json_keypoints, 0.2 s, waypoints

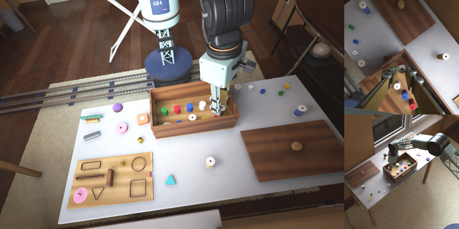R 1014 147 838, 7 7 -99, 69 -72 0, 29. Camera 1353 -27 1363, -54 -2 -84, 13 99 -10
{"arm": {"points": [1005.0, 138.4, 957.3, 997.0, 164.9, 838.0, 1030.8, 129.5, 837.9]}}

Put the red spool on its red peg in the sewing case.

{"arm": {"points": [1005.0, 138.2, 942.3, 1000.0, 161.8, 823.0, 1027.9, 132.6, 822.9]}}
